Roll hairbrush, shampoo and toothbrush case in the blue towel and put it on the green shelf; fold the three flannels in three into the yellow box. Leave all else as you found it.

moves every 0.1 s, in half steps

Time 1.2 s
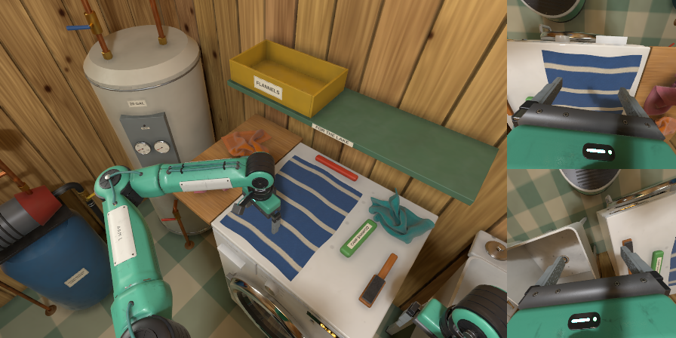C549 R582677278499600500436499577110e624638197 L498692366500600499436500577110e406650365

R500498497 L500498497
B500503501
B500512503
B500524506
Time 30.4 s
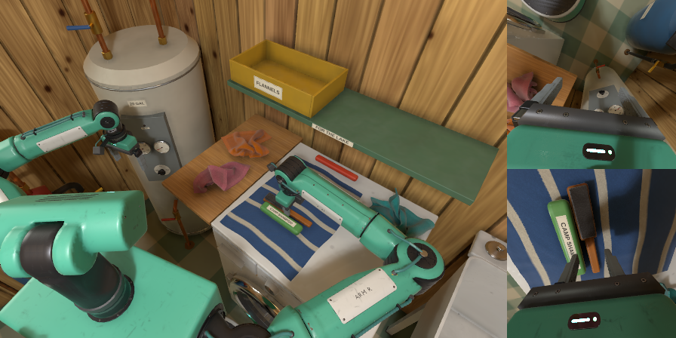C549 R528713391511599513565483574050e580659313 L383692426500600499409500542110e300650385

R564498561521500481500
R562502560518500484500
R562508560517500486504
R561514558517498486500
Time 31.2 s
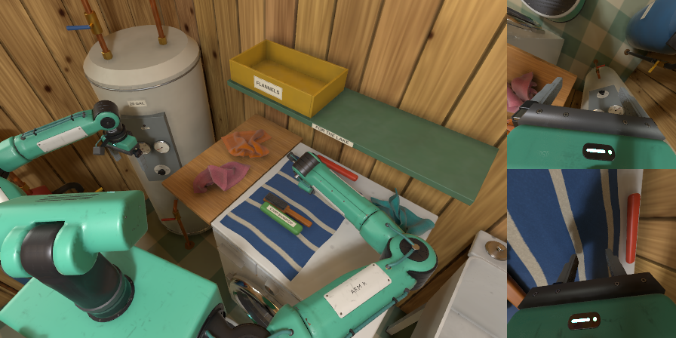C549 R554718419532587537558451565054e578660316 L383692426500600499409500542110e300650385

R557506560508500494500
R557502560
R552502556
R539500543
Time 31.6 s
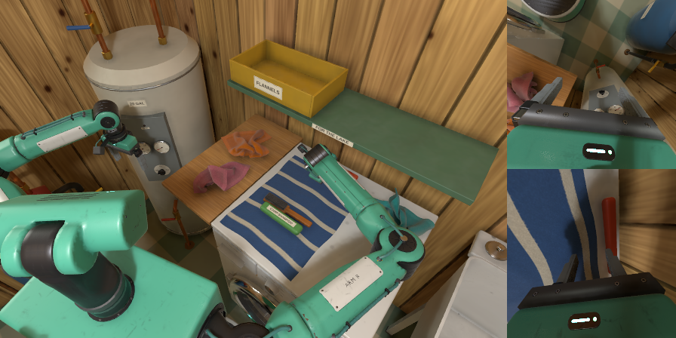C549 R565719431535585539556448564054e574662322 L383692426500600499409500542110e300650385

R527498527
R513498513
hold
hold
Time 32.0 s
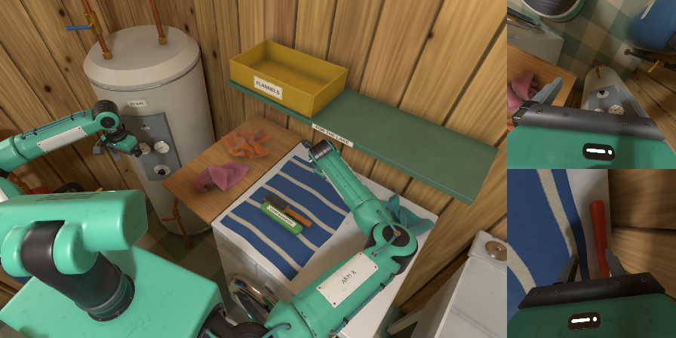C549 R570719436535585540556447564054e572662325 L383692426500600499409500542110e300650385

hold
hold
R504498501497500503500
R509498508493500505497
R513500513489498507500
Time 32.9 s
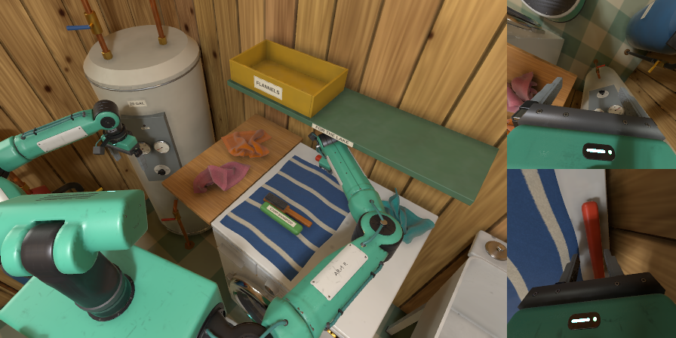C549 R574720441525593528560462570048e566662333 L383692426500600499409500542110e300650385

R508504509487498510500
R506506508488498511500
R503508505487500513500
R505512504488502511500
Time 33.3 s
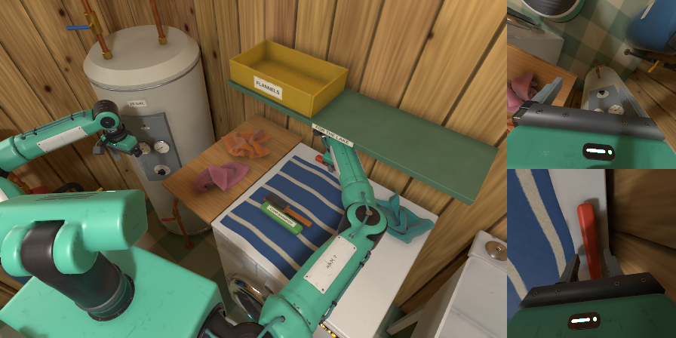C549 R575722443516597518563476574048e559663341 L383692426500600499409500542110e300650385

R503516503490500509497
R503514500491500508500
R501510498
R501504496499500502500
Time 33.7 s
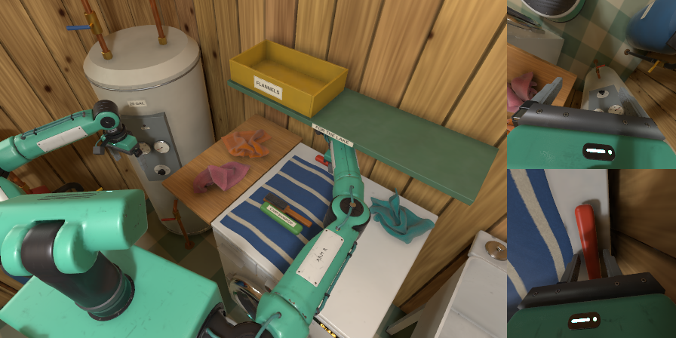C549 R576725444511599512564484575045e552664346 L383692426500600499409500542110e300650385

hold
hold
hold
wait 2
R500498497500500500497
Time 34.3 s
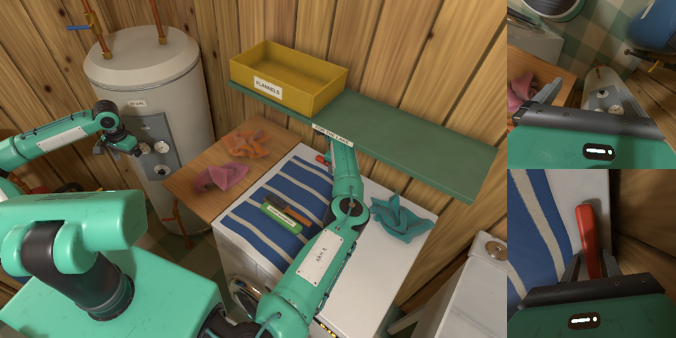C549 R576725444510599512564484575045e552664347 L383692426500600499409500542110e300650385

hold
R500498497500500500497
R501498496
R501498496501500498497
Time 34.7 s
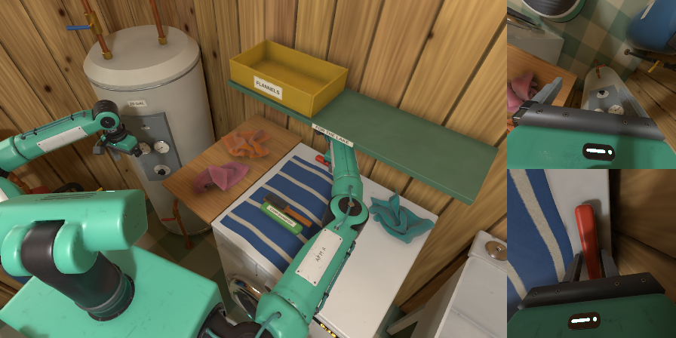C549 R576725444510599511564485575039e551664347 L383692426500600499409500542110e300650385

hold
R501498496500500500497
hold
R500498497500500500497
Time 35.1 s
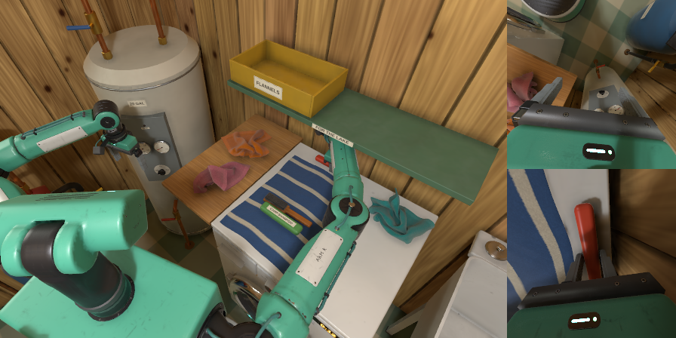C549 R576725444511599512564484575033e551664347 L383692426500600499409500542110e300650385

hold
R498498496500500500497
hold
R501498496502500501497
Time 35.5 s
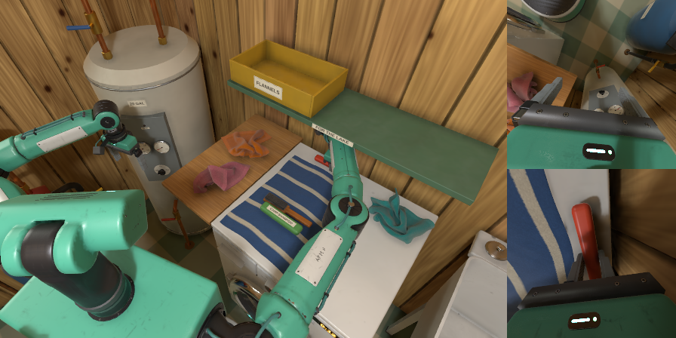C549 R576725444511599511564484575028e551664347 L383692426500600499409500542110e300650385

hold
R501500496500500500500
hold
hold
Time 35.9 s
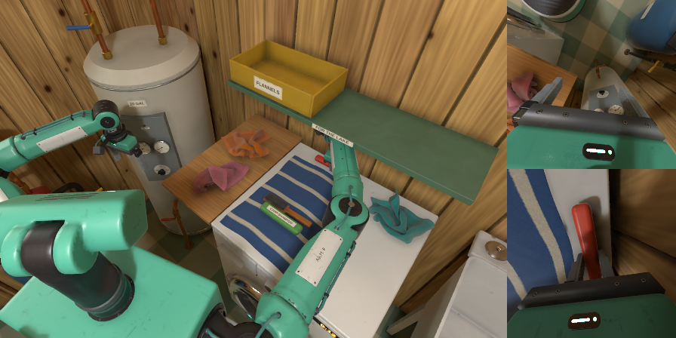C549 R576725444511599512564484575027e551664347 L383692426500600499409500542110e300650385

hold
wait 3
R499500494
hold
R501500496
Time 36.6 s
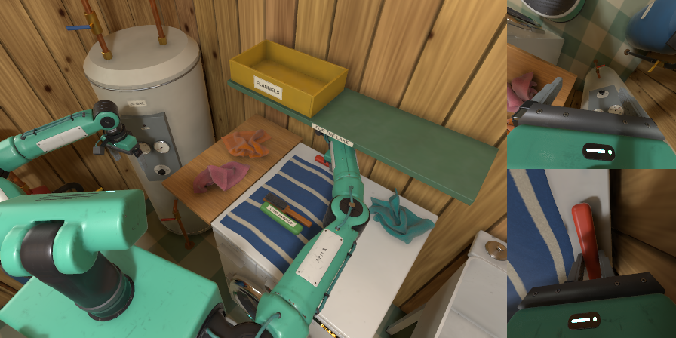C549 R576725444511599512564484575027e552664347 L383692426500600499409500542110e300650385

hold
R500498497
R495492493507500495500
R490484487515500489500
R481478473517500486500
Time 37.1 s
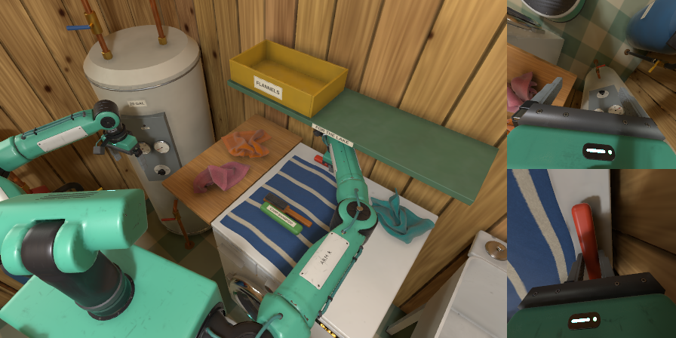C549 R575724443515598516563478574027e558663342 L383692427500600499409501542110e300650385

R465478461517502486500
R453482450515502489500
R446486442511500493500
R445490441509500495500
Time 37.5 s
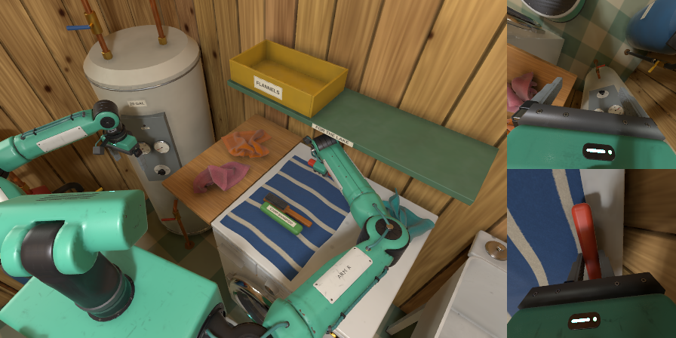C549 R565720433524593527561464570027e570661328 L383692426500600499409500542110e300650385

R445490441507502495500
R444486443504502498500
R444482443e514488480
R442478444493500505500
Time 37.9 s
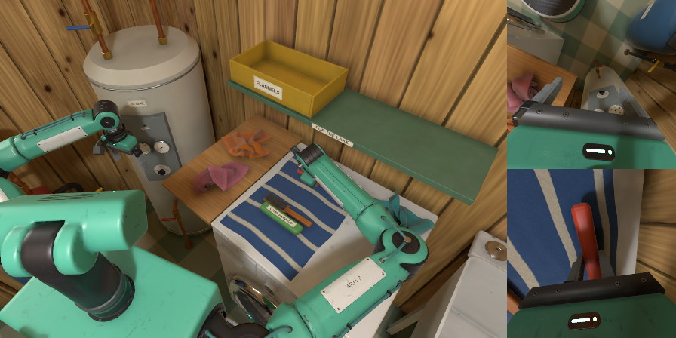C549 R554718422526592531561460568027e576660320 L383692426500600499409500542110e300650385

R440474444487500510500
R438470446484500513500
R437474445483500514500
R434480445484500516500
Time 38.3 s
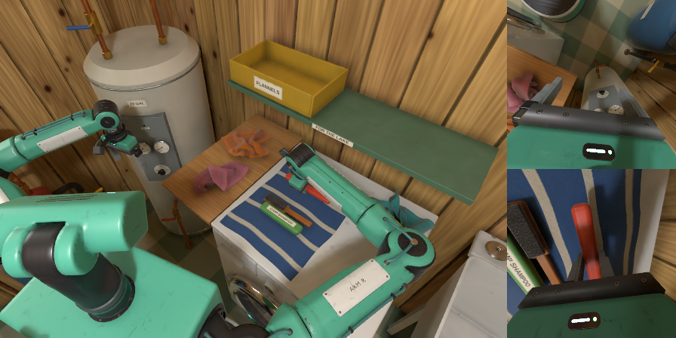C549 R539712409519596521564472572027e577657318 L383692426500600499409500542110e300650385

R435486443484500516500
R435494441483500514500
R435498441483500514500
R436502442483500514500e496504505
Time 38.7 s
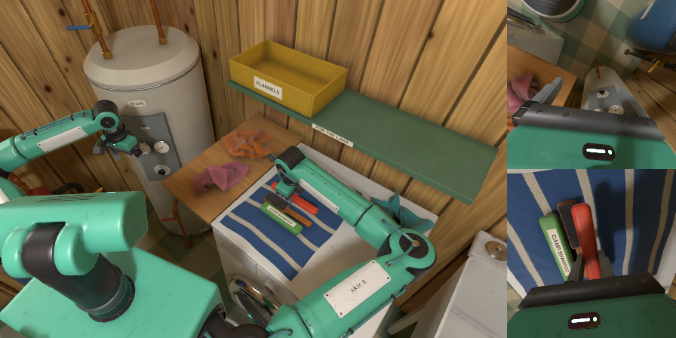C549 R525711396508599510566487574027e577657318 L383692426500600499409500542110e300650385

R442508444483500514500e497506503 Le503496503
R461518460487500513500
R481526479
R495512493497500503500
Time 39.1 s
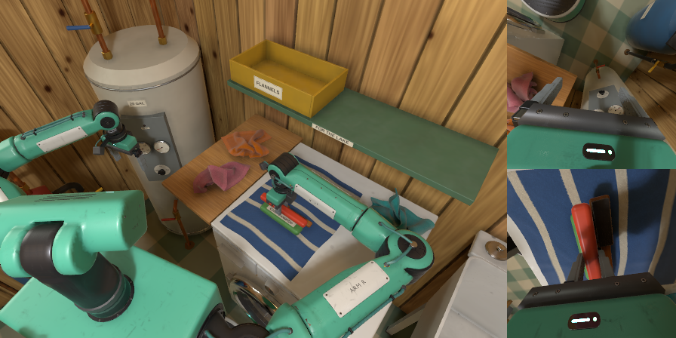C549 R516714388501600501567499575027e577660318 L383692426500600499409500542110e300650385

hold
hold
hold
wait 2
R500498500
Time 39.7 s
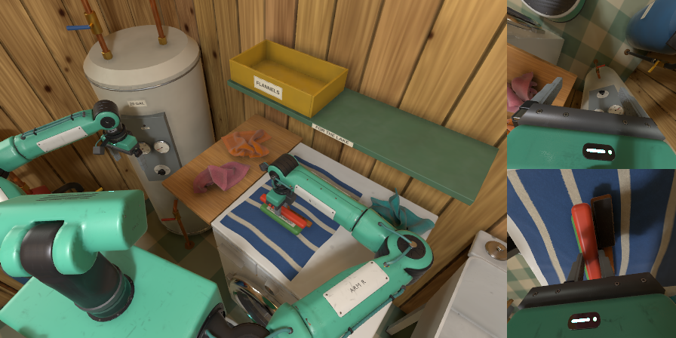C549 R516715388500600500567500575027e577660318 L383692426500600499409500542110e300650385

hold
R501498498
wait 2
R501500498
R500504497
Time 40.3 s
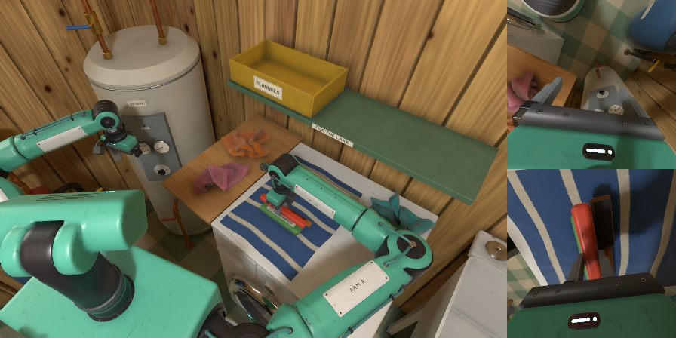C549 R516715388500600500567500575027e577660318 L383692426500600499409500542110e300650385

R500506497
R501508496
R503508497
R501506498
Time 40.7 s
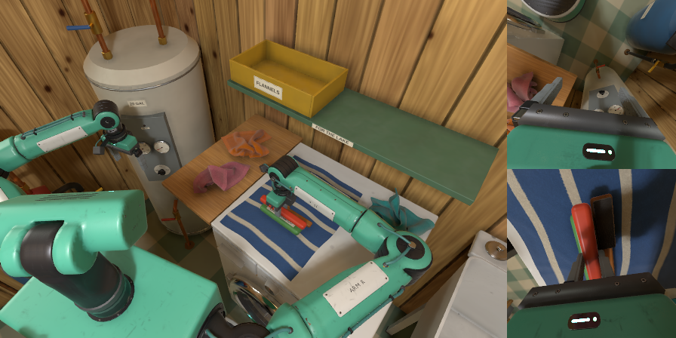C549 R516717388500600500567500575027e577661318 L383692426500600499409500542110e300650385

R500506497
R500508497500498500500
R501508496
R501506496
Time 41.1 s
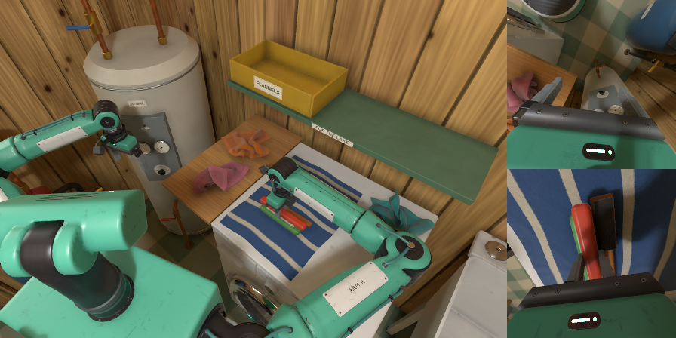C549 R516719388500600500566500575027e576662318 L383692426500600499409500542110e300650385

R500498497
hold
hold
hold
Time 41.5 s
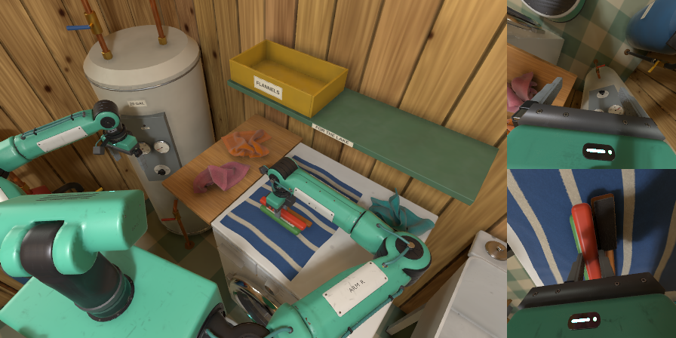C549 R516719388500600500566500575027e576662318 L383692426500600499409500542110e300650385

hold
hold
R501498498500500500515
hold
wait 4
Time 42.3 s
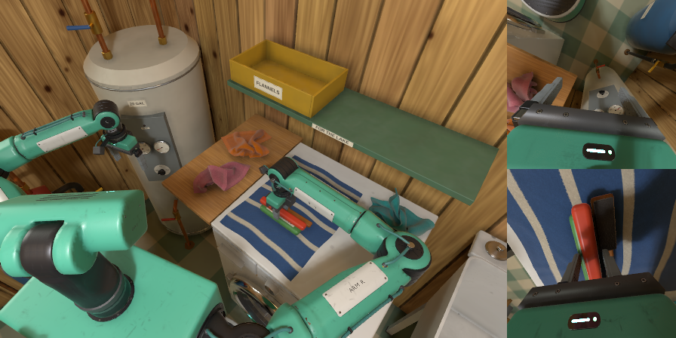C549 R516719388500600500566500575042e576662318 L383692426500600499409500542110e300650385

R501486496 L516500490500508500500
R501472496 L534502484500518500493
R503460497 L548504477502528501500
R500458497502502501500 L556506474503532500489
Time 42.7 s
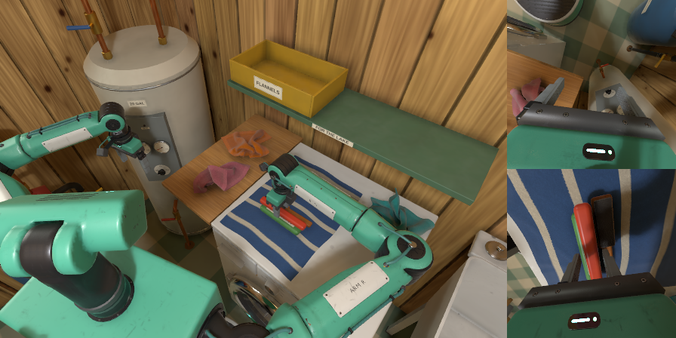C549 R516714388500600500566500575042e577660318 L389693424500600499415500553103e304650389

R501468496 L560506472501534498500
R501482493 L561506470500536500494
R502490486 L560506469500534500500
R504494480 L560506469500534500493e545494537
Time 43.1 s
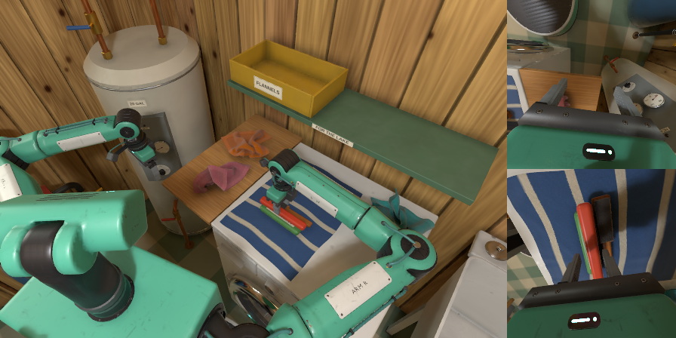C549 R516709387500600500567500575042e577658317 L402695418500600500432500573092e312649397

R506494471 L560506469500534500500e547492537
R508496465 L560506469500534500494e550494537
R510496459 L558508468500536500500e552498535
R510496454 L557508469500536500494
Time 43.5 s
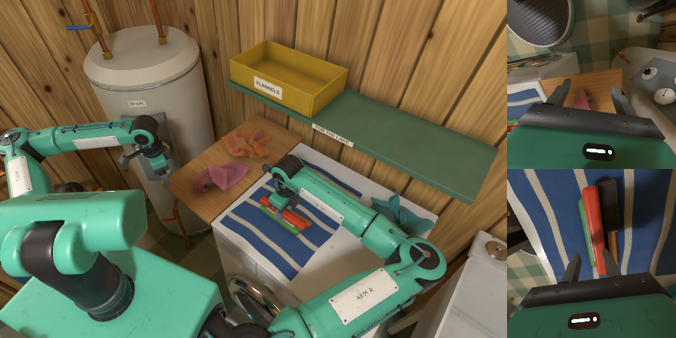C549 R518708381500600501566500575042e580657311 L414696412500600500451500587079e323648405

R510498451 L557508469501534498500
R510498451 L558508468501534498494
R508498450 L557508466500534500500
R508498450 L557510469500534500494
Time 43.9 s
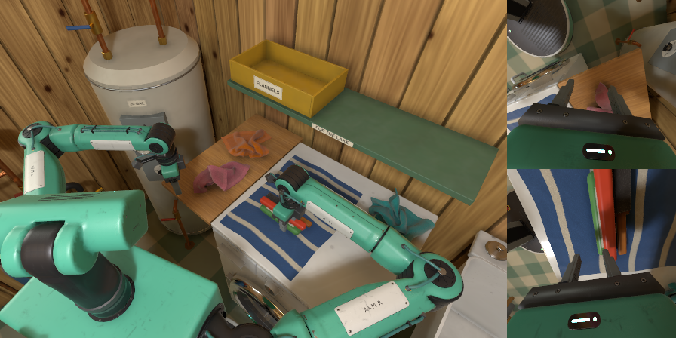C549 R520708369500600501566500575042e584657302 L428699405500600500479500598067e336648412

R507498451 L556510471500534500500
R504498454 L556512471500534500495e565500522
R502500457 L556512471500534500500e567496519
R500502459499500502497 L558514470500534500494
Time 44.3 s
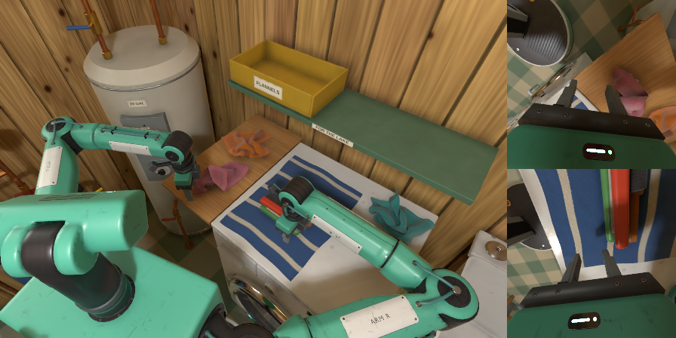C549 R522708359500600501567499575042e587658294 L441702399499600500505500600056e350648417

R499504457 L561514470501534498500
R497506456e507498467 L561516470501534498495
R496510455e507500467 L558518470500534500500
R497514456e503500471 L556520471500536500495
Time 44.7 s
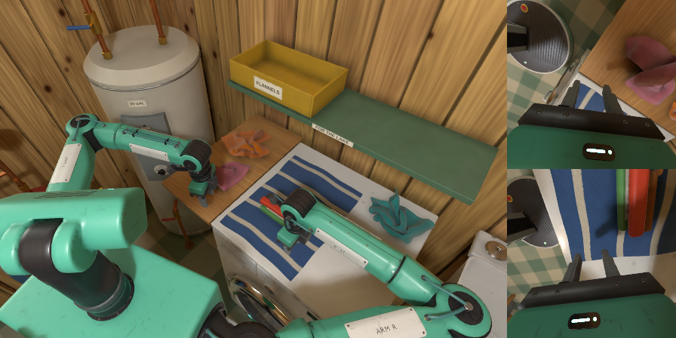C549 R522709351499600500566500575039e588658286 L453705394500600500528500596045e366649420

R496516461 L554526472500536500500
R495516465 L552526475500534500496
R493526468 L545536475500534500500
R493530474500500500497 L538544477500532497500
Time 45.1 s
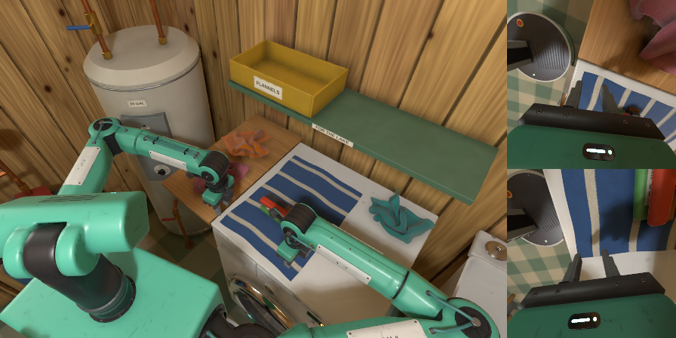C549 R521715342499600500567500575039e589659280 L466712387499600500555500583036e380654421

R493530484 L526542485500524497500
R495528493 L512534492500516500500
R497516497 L503520497500508500500
hold
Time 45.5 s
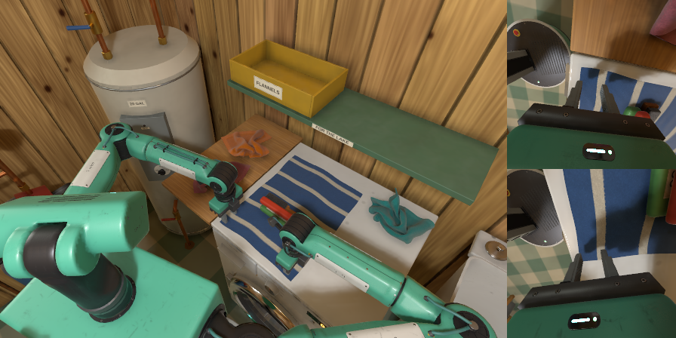C549 R521721340499600500566500575036e589662279 L470720385500600500566500575036e385659421

hold
hold
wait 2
R496498499
R494498501 L496496499
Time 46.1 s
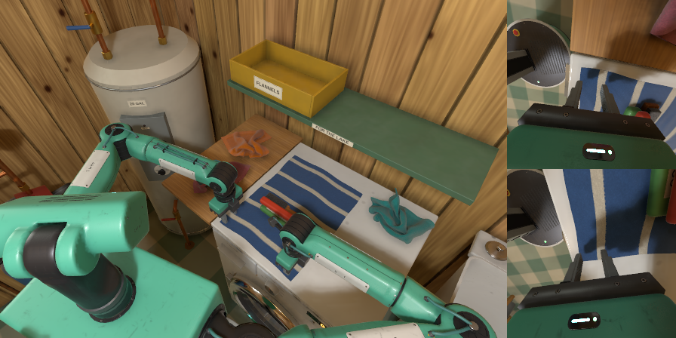C549 R521721340499600500567500575036e589662279 L470720385500600500566500575036e384659421

hold
hold
hold
R497504497 L498506499
R498510496 L498512499
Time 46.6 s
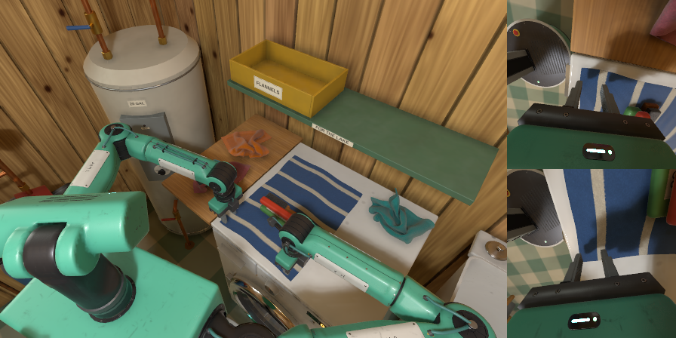C549 R520721340499600500567500575036e589662279 L470720385500600500566500575036e384659421

R498516496 L497518500
R497520495500500497500 L497522500
R497516495 L496520499
R497510497 L496512499e497500500
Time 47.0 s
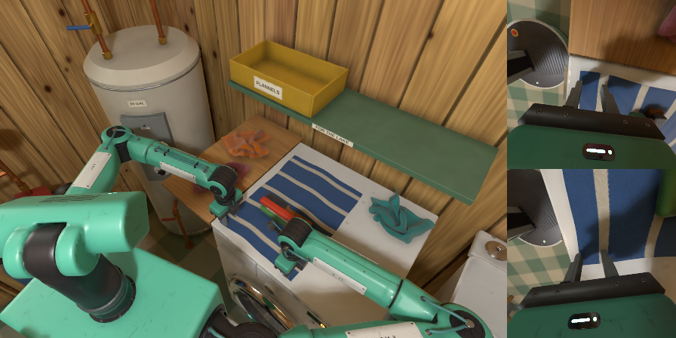C549 R520725339500600500567500575036e589664279 L470725385500600500566500575036e384662421

hold
hold
L498500499
hold
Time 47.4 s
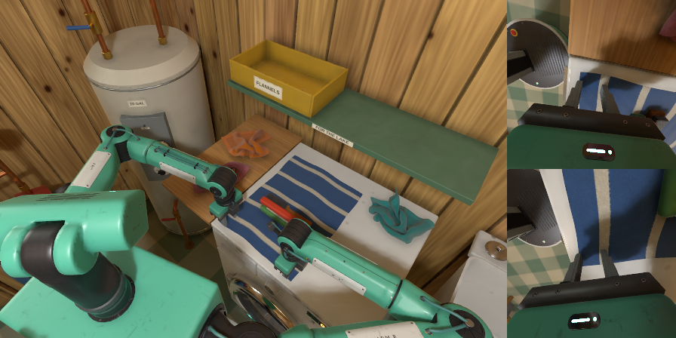C549 R520726339500600500567500575036e589664279 L470726385500600500566500575036e384661421

hold
R498500499 L498500499
R498502499 L498502499
R498504499 L498504499
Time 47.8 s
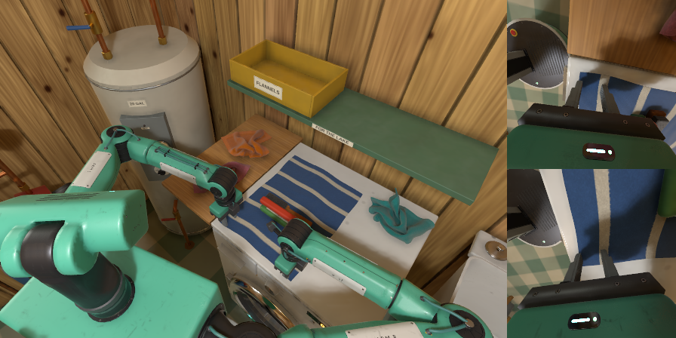C549 R520726339500600500566500575036e589664279 L470726385500600500566500575036e384661420

L498506499
L498506499
L497504500
L497504500
R498504499500498500495 L498504499501500498496
